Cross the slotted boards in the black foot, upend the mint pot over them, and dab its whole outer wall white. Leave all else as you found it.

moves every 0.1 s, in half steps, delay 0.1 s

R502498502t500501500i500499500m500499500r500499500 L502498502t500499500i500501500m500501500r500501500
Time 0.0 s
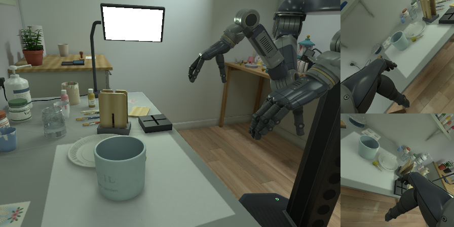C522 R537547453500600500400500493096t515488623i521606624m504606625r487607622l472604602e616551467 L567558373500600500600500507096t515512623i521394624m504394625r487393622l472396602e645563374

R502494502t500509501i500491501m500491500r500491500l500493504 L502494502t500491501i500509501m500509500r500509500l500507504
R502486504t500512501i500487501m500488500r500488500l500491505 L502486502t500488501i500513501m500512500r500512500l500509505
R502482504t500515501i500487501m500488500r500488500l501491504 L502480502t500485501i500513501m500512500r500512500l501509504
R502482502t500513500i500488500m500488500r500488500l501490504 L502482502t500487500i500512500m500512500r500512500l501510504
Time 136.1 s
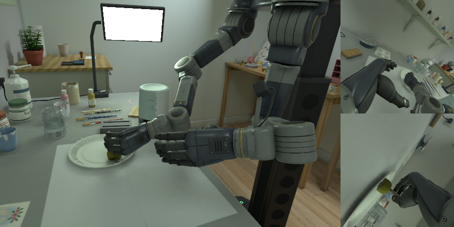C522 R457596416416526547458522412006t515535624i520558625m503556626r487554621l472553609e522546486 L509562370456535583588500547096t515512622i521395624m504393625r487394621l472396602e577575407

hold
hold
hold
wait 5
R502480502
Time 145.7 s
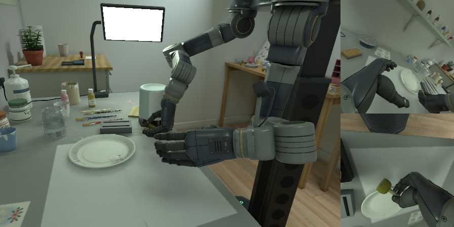C522 R483590432416552512543579456006t515535625i521558626m504556626r487554622l472553609e509535511 L509562370456535583588500547096t515512622i521395624m504393625r487394621l472396602e577575407

R466492454461534529500
R460492459461534529500
R455494464461536529500
R451498468459536529500
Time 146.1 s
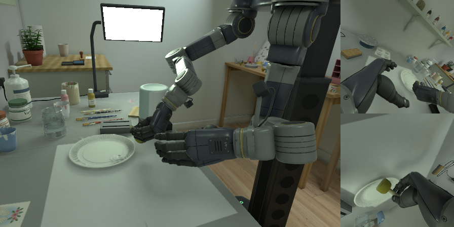C522 R474587421410537525506565424006t515535625i521558626m504556626r487554622l472553609e513541502 L509562370456535583588500547096t515512622i521395624m504393625r487394621l472396602e577575407

R448500474459534527500
R445504481461536527500e517508459
R448510487463534527500t502520492i500488495e518504453
R459520493469528522500
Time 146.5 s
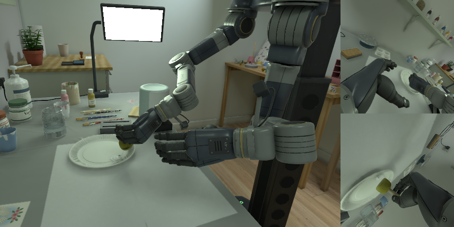C522 R463588416413528540472538412006t515535625i521558626m504556626r487554622l472553609e517544492 L509562370456535583588500547096t515512622i521395624m504393625r487394621l472396602e577575407

R474532501478520515500
R488538504489510507500
R499534504
R501520504
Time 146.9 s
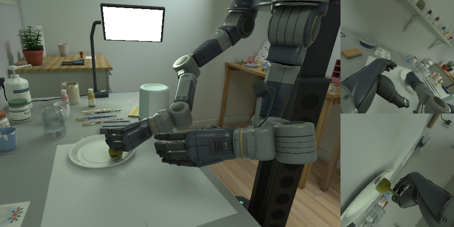C522 R458595416416526547459523412006t515535624i522557625m504556626r487554622l472553609e521546487 L509562370456535583588500547096t515512622i521395624m504393625r487394621l472396602e577575407

hold
hold
hold
hold
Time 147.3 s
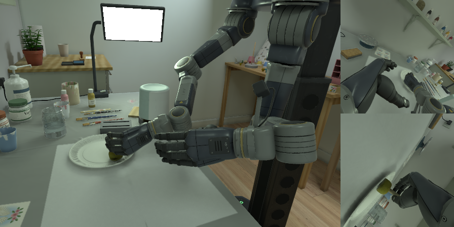C522 R458596416415526546459523412006t515535624i522557625m504556626r487554622l472553609e521546487 L509562370456535583588500547096t515512622i521395624m504393625r487394621l472396602e577575407

hold
hold
hold
hold
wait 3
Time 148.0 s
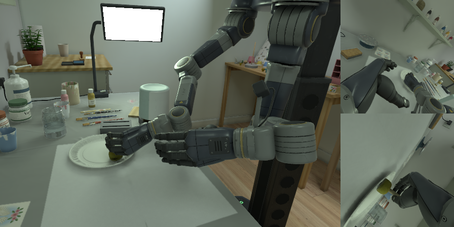C522 R458596416415526546459523412006t515535624i522557625m504556626r487554622l472553609e521546487 L509562370456535583588500547096t515512622i521395624m504393625r487394621l472396602e577575407

hold
hold
R502480502
R502462504
R502456516507490491500
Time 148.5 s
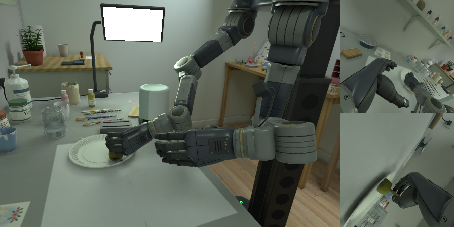C522 R458595416415526546459523412006t515535624i522557625m504556626r487554622l472553609e521546487 L509562370456535583588500547096t515512622i521395624m504393625r487394621l472396602e577575407

R506458529516478480500
R508470545522468471500e465486587
R511482555526464466500e469480587
R514488559530464466500t502519493m500497498r501497499e474474578
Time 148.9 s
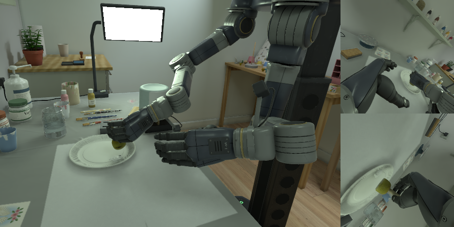C522 R459587421413534537476537410006t515535624i522557625m504556626r487554622l472553609e515544501 L509562370456534583588500547096t515512622i521395624m504393625r487394621l472396602e577575407

R516488558532466468500e476466564
R518486558534468467500
R518482558536470465500
R519478554538472465500
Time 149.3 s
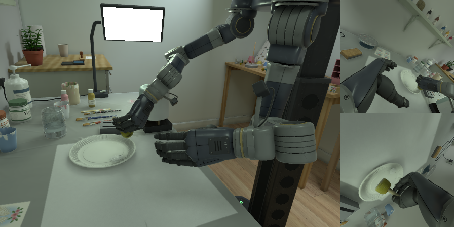C522 R462585434416550523514561422006t516535624i522557625m504556625r487554622l472553609e509535518 L509562370456535583588500547096t515512622i521395624m504393625r487394621l472396602e577575407

R521472550540472465500
R522466546540474465500
R522460542542478464500
R521458536542480464500
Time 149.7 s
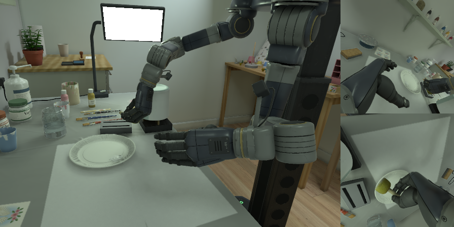C522 R466580444425562522542572444006t516535624i522557625m504556625r487554622l472553609e505527519 L509562370456535583588500547096t515512622i521395624m504393625r487394621l472396602e577575407

R522454531542482464500
R521458525538484467500
R516464518531490474500
R509478511518496486500
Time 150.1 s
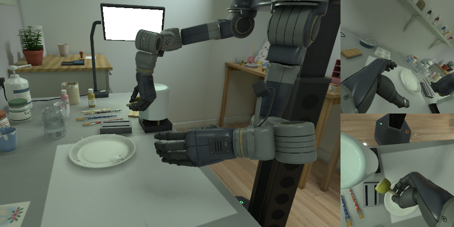C522 R471571451439572533569569477006t516535624i522557625m504556625r487554622l472553609e502517509 L509562370456535583588500547096t515512622i521395624m504393625r487394621l472396602e577575407

hold
hold
R502498502500500500500
hold
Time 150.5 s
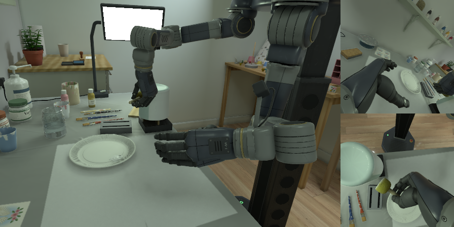C522 R472569452442573537572567481006t516535624i522557625m504556625r487554622l472553609e502516508 L509562370456535583588500547096t515512622i521395624m504393625r487394621l472396602e577575407

hold
R500500502
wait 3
Rm500497499r501496498
hold
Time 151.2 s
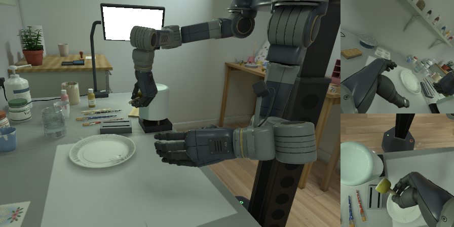C522 R472569452442573537572567481006t516535624i522557625m504556625r487554622l472553609e502516508 L509562370456535583588500547096t515512622i521395624m504393625r487394621l472396602e577575407

hold
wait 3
Rr500498499
hold
hold
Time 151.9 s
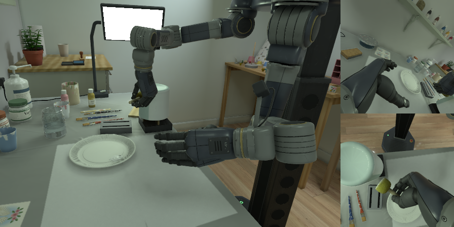C522 R472569452442573537572567481006t516535624i522557625m504556625r488554621l472553609e502516508 L509562370456535583588500547096t515512622i521395624m504393625r487394621l472396602e577575407

hold
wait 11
R511498523500502500500
R521498540498504500500
R523500539e499500542
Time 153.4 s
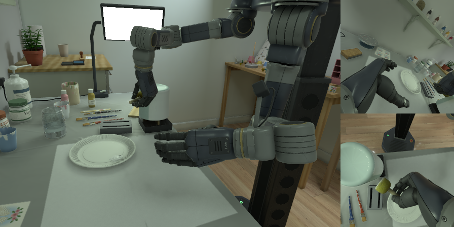C522 R473569455442573537572567480006t516535624i522557625m504556625r487554621l472553609e502517512 L509562370456534583588500547096t515512622i521395624m504393625r487394621l472396602e577575407

R520500528e499498526
R514498516
R511498509
R507500505
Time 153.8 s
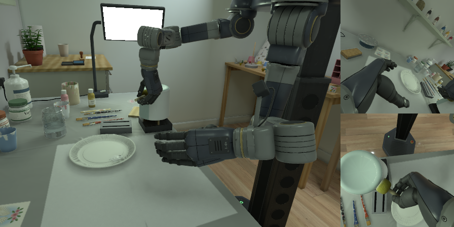C522 R477569460442573537571567479006t516535624i522557625m504556625r487554621l472553609e502517517 L509562370456535583588500547096t515512622i521395624m504393625r487394621l472396602e577575407

R504500503
R499500496
R496504488
R497524490
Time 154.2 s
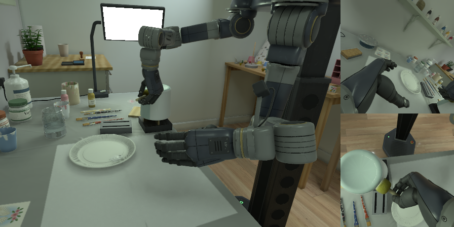C522 R477569460443573537572567479006t516535624i522557625m504556625r487554621l472553609e502517517 L509562370456535583588500547096t515512622i521395624m504393625r487394621l472396602e577575407

R500544498
R506532511
R511508519
R505498507
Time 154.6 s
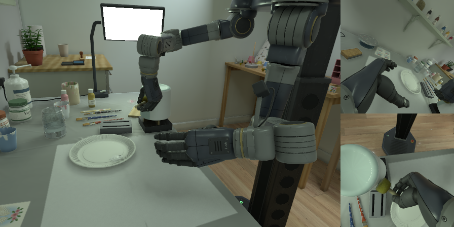C522 R477576459443573537572567479006t516535624i522557625m504556625r487554621l472553609e503520516 L509562370456535583588500547096t515512622i521395624m504393625r487394621l472396602e577575407

R497502490
R494524487t500519493i498487495
R499542496
R506532511
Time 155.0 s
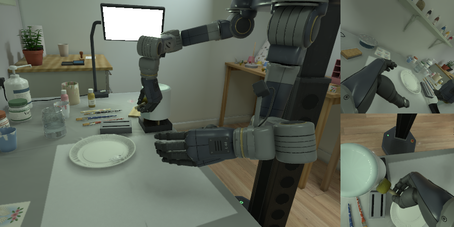C522 R476579458443573537571567479006t515535624i521557625m504556625r487554621l472553609e503523515 L509562370456535583588500547096t515512622i521395624m504393625r487394621l472396602e577575407

R511510519
R505498505
R496502488
R494524487
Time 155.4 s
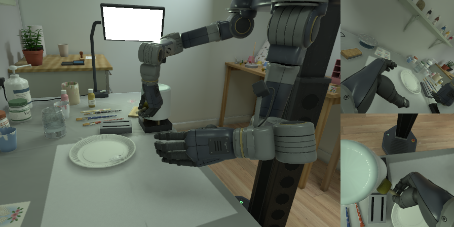C522 R477582459442573537571567479006t515535624i520558625m504556625r487554621l472553609e504524515 L509562370456535583588500547096t515512622i521395624m504393625r487394621l472396602e577575407

R499544496e505514491
R508532513e503510508
R511508521
R505498507
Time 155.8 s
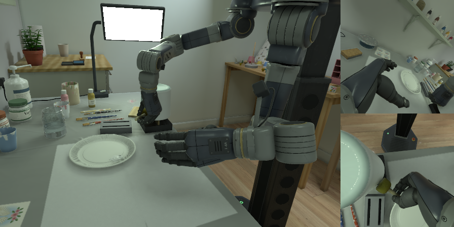C522 R477588459443573537571567479006t515535624i520558625m504556625r487554621l472553609e504526515 L509562370456535583588500547096t515512622i521395624m504393625r487394621l472396602e577575407

R496502488
R494524485
R499544496
R508532513
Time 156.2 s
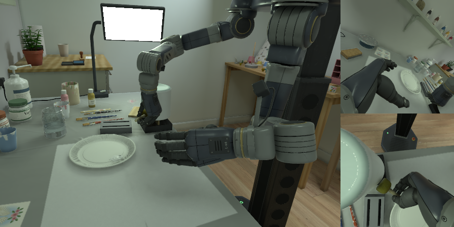C522 R476592458443573537572567479006t515535624i520558625m504556625r487554621l472553609e505528513 L509562370456535583588500547096t515512622i521395624m504393625r487394621l472396602e577576407

R509508519
R499498496
R488496469498502502500
R487492449488508514500
